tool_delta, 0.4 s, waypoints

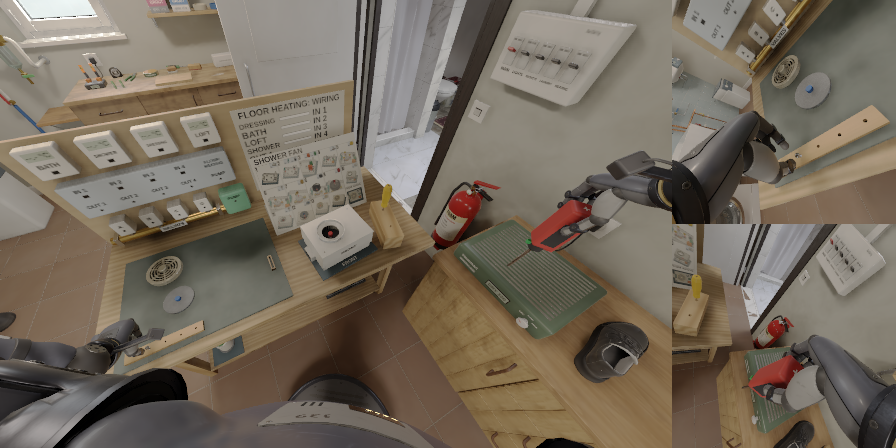R 453 328 282, 0 100 0, 28 0 96, 35, tips 27 22 124, 20 73 126, 3 71 125, -13 63 121, -28 67 109. L -518 657 135, -14 98 -10, 54 0 -84, 8, tips 15 -31 125, 15 -62 125, 6 -44 74, -10 -40 66, -21 -39 59. Base. Head 8 50. Camera 717, 0 77 64, 100 0 0

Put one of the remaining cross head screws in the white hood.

R500499499500500500484t498516497i500488498m500496499r500498499l500500500 L504499524500501501500t500500500i499500500m500500500r500499499l500500500 B500500500
